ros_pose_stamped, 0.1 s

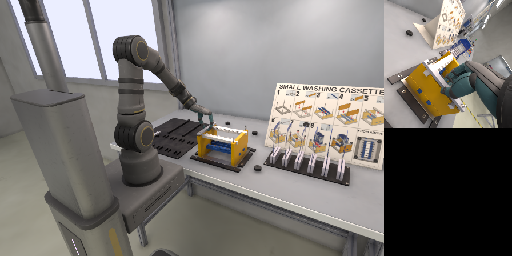R 398 -69 114, -1 -11 -99, 18 -98 11, 9, tips 10 30 104, 18 53 106, 3 51 107. Base. Camera -356 -546 502, 74 55 -40, 56 -82 -8
pose: {position: {x: 0.3979, y: -0.0694, z: 0.1140}, orientation: {x: 0.994, y: 0.090, z: -0.012, w: 0.056}}
gripper: {position: 0.0093}
thumb: {thumb_x: 0.0099, thumb_y: 0.0301, thumb_z: 0.1041}
index: {index_x: 0.0176, index_y: 0.0531, index_z: 0.1061}
middle: {middle_x: 0.0028, middle_y: 0.0507, middle_z: 0.1073}
base: {forward: 0.0000, left: 0.0000, turn_left: 0.000}

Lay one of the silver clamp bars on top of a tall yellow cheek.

pose: {position: {x: 0.3980, y: -0.0692, z: 0.1133}, orientation: {x: 0.994, y: 0.090, z: -0.008, w: 0.056}}
gripper: {position: 0.0000}
thumb: {thumb_x: 0.0096, thumb_y: 0.0439, thumb_z: 0.0990}
index: {index_x: 0.0172, index_y: 0.0445, index_z: 0.1036}
middle: {middle_x: 0.0035, middle_y: 0.0435, middle_z: 0.1040}
